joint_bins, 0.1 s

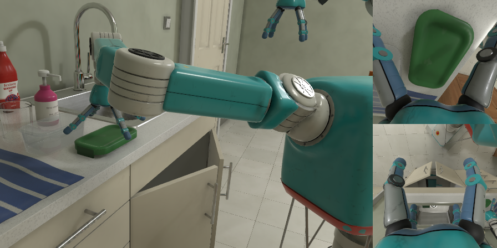R joints 148 20 -89 55 144 -104 -21, 347 69 1204, 0 0 -100, 0 100 0, 126, tips 0 -73 123, 72 0 123, 0 72 123, -72 0 123. L joints 130 120 -122 101 -80 94 -69, 318 600 947, -1 0 -100, 32 -95 -1, 126, tips 0 104 100, 104 0 100, 0 -104 100, -104 0 100. Torso joints 337. Camera -448 691 1238, 88 -35 -33, -35 -93 6

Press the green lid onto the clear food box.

128 128 128 128 128 128 128 255 128 128 128 128 128 128 128 128 128 128 128 128 126 128 126 129 128 125 128 255 128 128 128 128 128 128 128 128 128 128 128 128 128
